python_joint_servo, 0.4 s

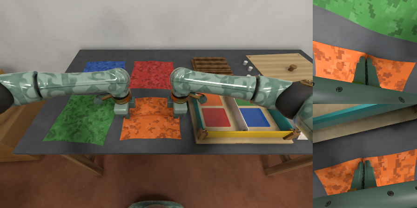R joints 81 24 -92 90 103 -98 8, 492 -89 14, 0 -1 -100, -100 -1 0, 2. L joints 87 30 -100 95 104 -90 5, 489 129 14, 0 0 -100, 100 1 0, 2. Torso joints 289. Base. Head 0 52. Camera 161 0 517, 62 0 -79, 0 -100 0
right.servo_j([1.419, 0.411, -1.606, 1.578, 1.794, -1.712, 0.140])
right.gripper.move(0.002)
left.servo_j([1.513, 0.524, -1.737, 1.654, 1.809, -1.570, 0.081])
left.gripper.move(0.002)
torso.move(0.289)
base.move(0.000, 0.000, 0.000)
head.move(-0.001, 0.906)

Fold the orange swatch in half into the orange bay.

right.servo_j([1.450, 0.419, -1.603, 1.604, 1.833, -1.737, 0.163])
right.gripper.move(0.001)
left.servo_j([1.545, 0.534, -1.733, 1.680, 1.846, -1.595, 0.099])
